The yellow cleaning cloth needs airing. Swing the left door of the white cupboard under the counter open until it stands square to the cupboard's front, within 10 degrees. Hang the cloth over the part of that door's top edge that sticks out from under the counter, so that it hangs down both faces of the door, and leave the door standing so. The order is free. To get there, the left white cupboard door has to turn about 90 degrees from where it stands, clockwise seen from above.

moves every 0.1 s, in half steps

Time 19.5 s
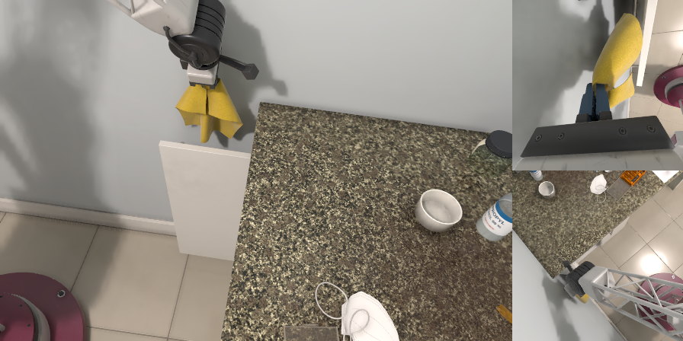C552 R484644428505591542489542410003e382490359

R500602494
R500600489
R497584470
R494568451
R492550435
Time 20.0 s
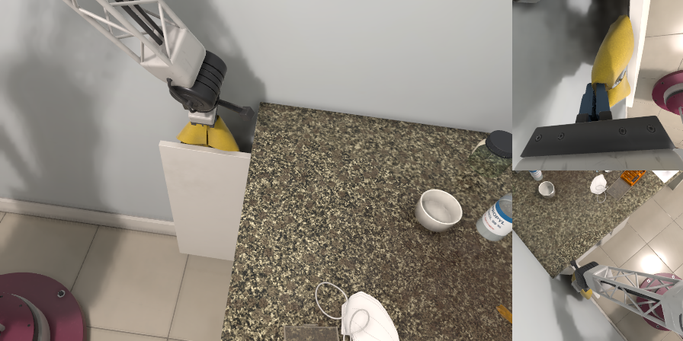C552 R484670422505590542489543410003e394500362

R491540427
R491538427
R492544432
R493552442
R494560451
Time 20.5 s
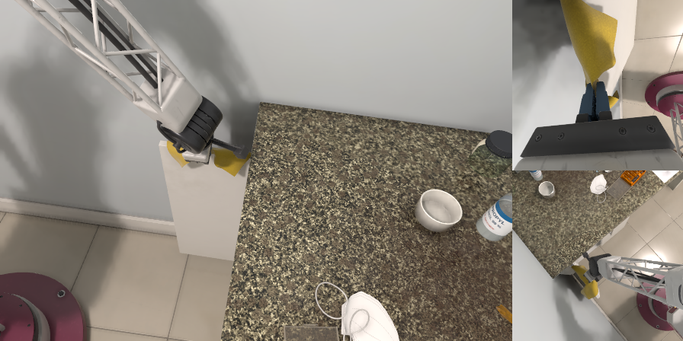C552 R482681405505590542489543410003e399505356

R496564466
R498562482
R500562497
R499560504
R500554508
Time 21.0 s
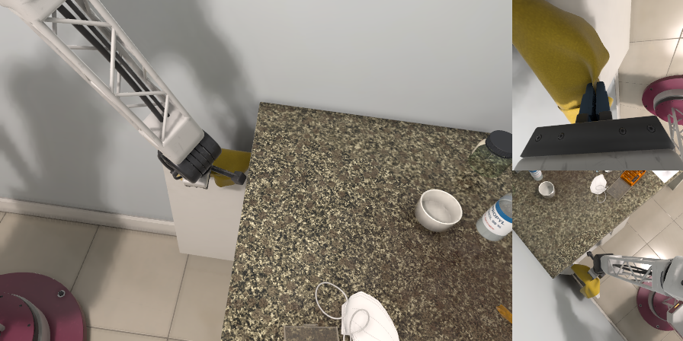C552 R481697400505590542489543410003e407515356

R500546508499500499540
R503528506499500499540
R499512501500500500540
R500502500500500500535
R500500500
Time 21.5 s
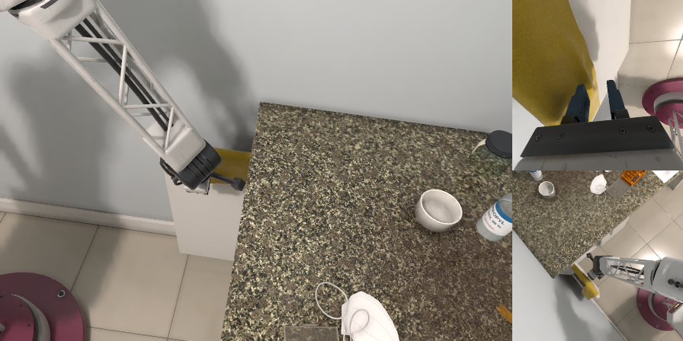C552 R481704402505591542489542410038e411519358

hold
hold
hold
hold
hold
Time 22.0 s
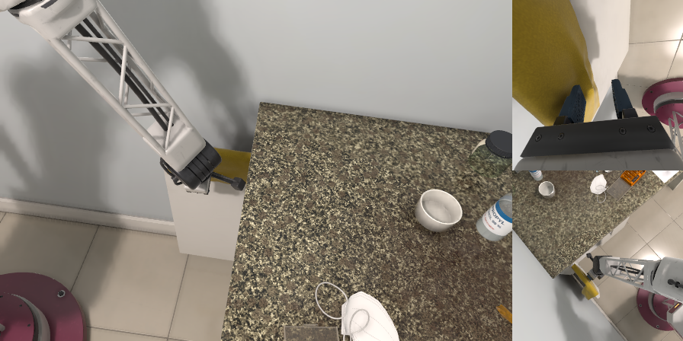C552 R481704402505591542489542410044e411519358

hold
R496482478e497482486
R494464454
R492446435
R487438428500500500540
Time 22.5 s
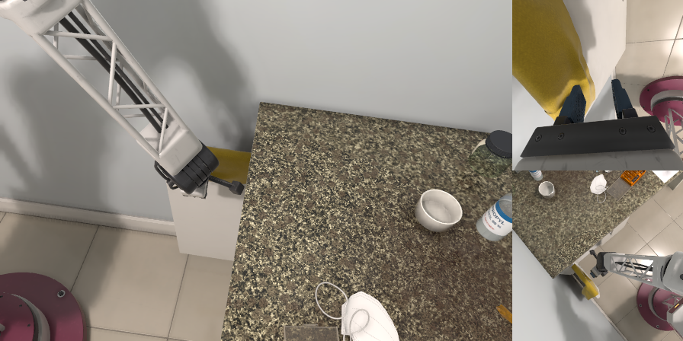C552 R480698393505591542489542410044e407514353

R480430430500500500540
R473428435500500500540
R472428442500500500540
R472434447499500501540
R476448459499500501540
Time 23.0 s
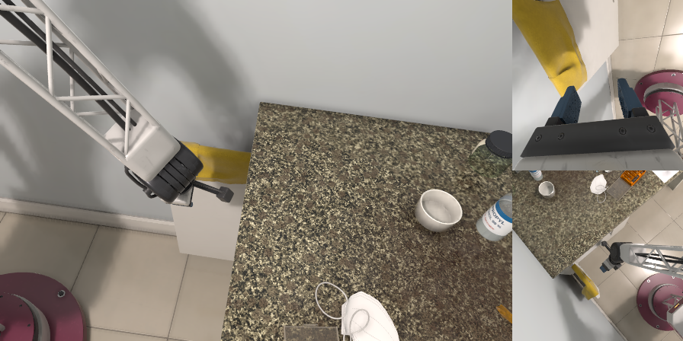C552 R474679377505591542489542410068e392500341

R483462471
R492480485
hold
R500500500
hold
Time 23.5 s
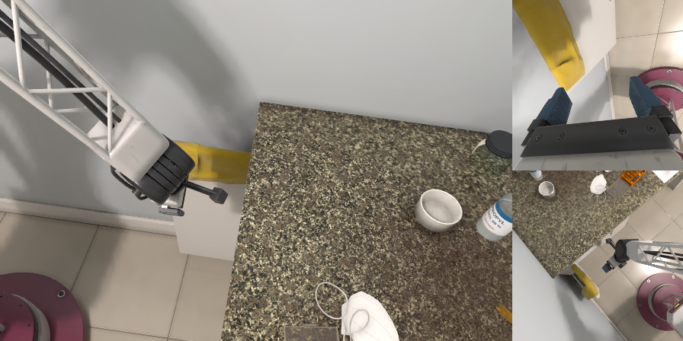C552 R472674373505591542489542410094e387496339

hold
hold
hold
hold
hold
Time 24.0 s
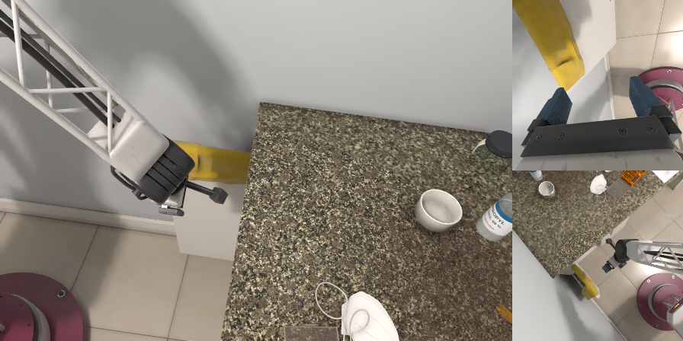C552 R471674373505591542489542410094e387496339

done
